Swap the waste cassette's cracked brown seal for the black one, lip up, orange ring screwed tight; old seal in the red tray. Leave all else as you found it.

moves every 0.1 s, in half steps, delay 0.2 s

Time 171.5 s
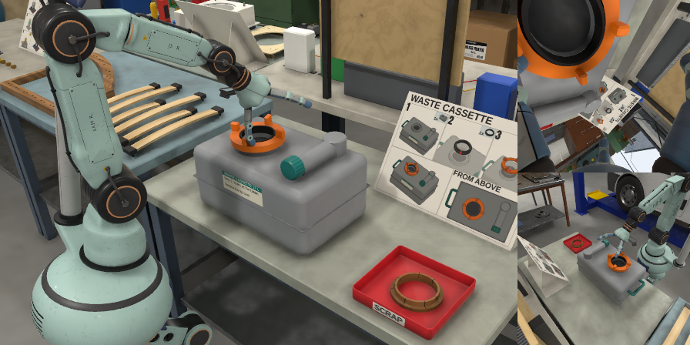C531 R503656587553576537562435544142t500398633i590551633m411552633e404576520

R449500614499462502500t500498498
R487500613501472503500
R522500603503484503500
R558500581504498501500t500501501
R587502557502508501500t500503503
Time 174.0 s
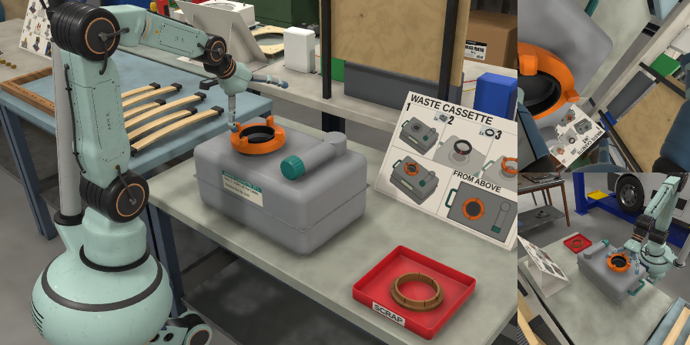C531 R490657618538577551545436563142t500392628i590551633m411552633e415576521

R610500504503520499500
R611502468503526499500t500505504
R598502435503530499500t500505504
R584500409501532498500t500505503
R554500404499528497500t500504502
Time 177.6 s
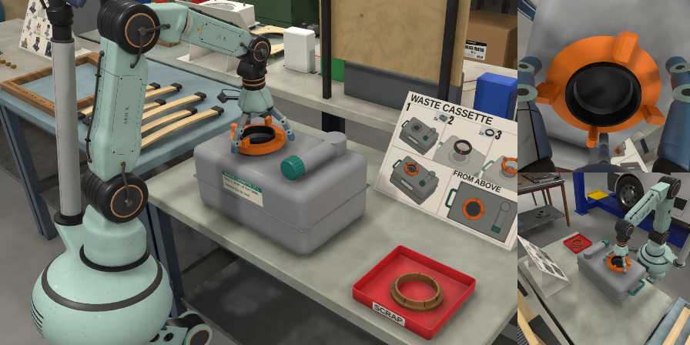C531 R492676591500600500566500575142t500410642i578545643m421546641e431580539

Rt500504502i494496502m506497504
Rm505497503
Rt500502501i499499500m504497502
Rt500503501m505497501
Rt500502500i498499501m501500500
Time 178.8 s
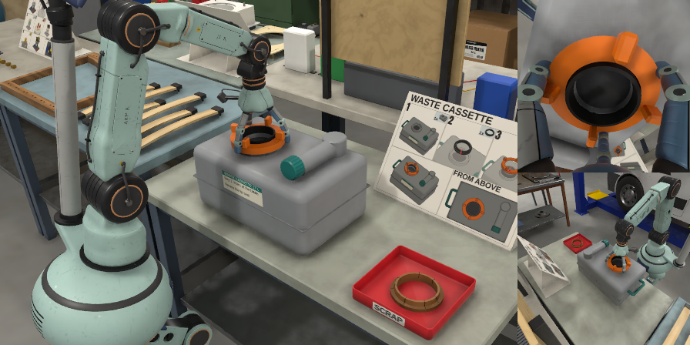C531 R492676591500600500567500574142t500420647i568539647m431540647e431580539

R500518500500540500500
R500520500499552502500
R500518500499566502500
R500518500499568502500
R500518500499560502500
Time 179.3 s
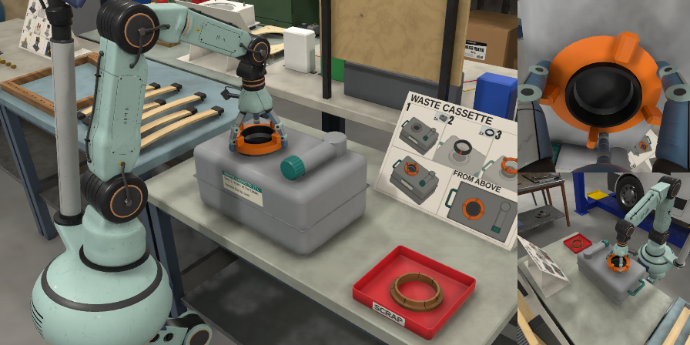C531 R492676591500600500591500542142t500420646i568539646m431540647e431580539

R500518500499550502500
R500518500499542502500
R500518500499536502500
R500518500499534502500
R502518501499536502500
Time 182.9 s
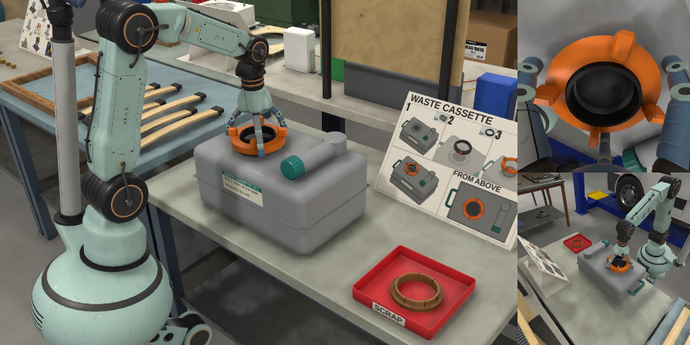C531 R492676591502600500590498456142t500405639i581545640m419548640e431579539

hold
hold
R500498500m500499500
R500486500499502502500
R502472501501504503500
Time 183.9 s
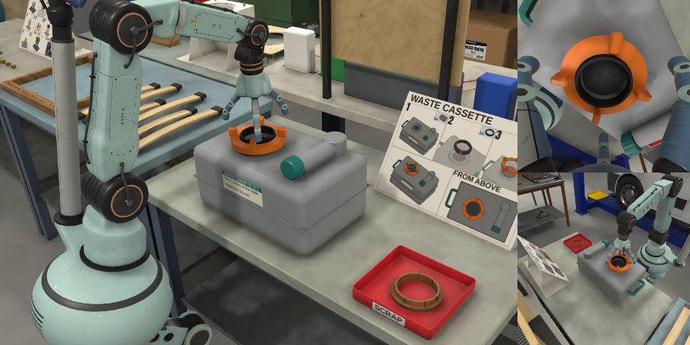C531 R491661591503600503589499454142t500406639i581547639m419547639e425577534

R449442456532502466500
R446452453532502464500
R445456455530504465500
R452462460526504471500
R458468466522502478500
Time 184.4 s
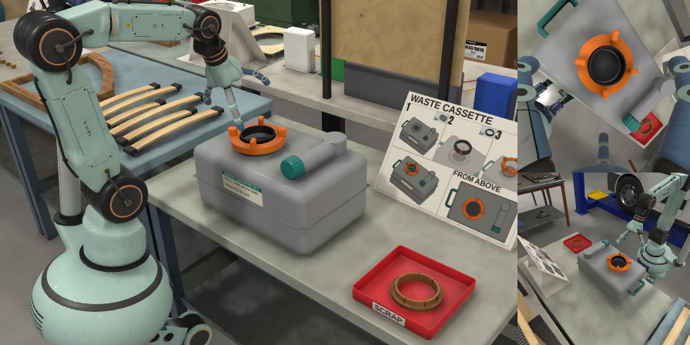C531 R480646581530591528586487451142t500406639i581547639m419547639e399577512

R468476475514500483500
R477482480509500490500
R487490489506500496500
hold
R500500500
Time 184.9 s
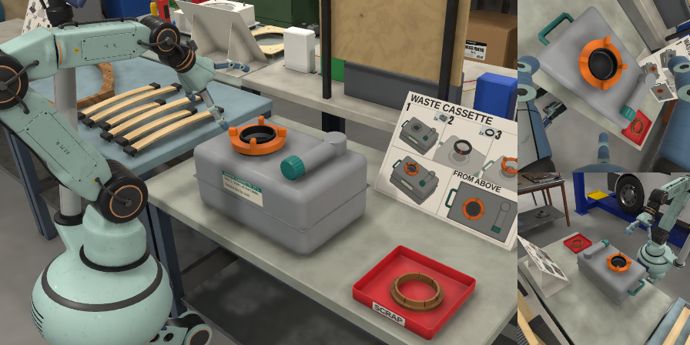C531 R471638574545579542583481447142t500406639i581547639m419547639e376586494

hold
hold
hold
hold
hold
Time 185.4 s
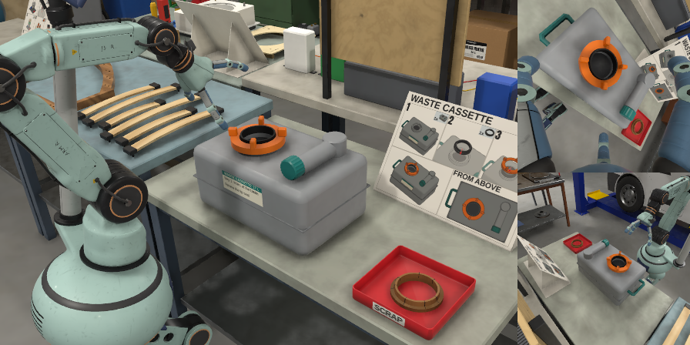C531 R471638574545579542583481447142t500406639i581547639m419547639e375587493

hold
hold
hold
hold
hold
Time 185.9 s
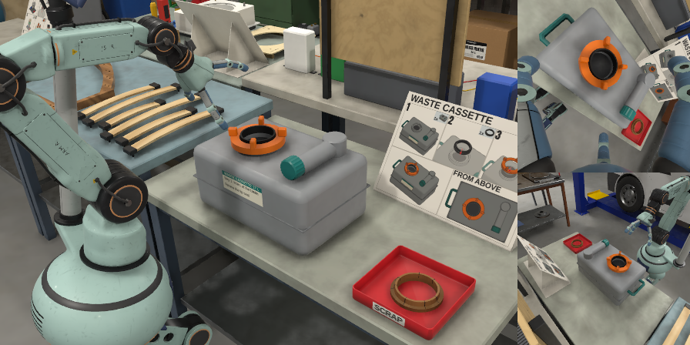C531 R471638574545579542583481447142t500406639i581547639m419547639e375587493

done
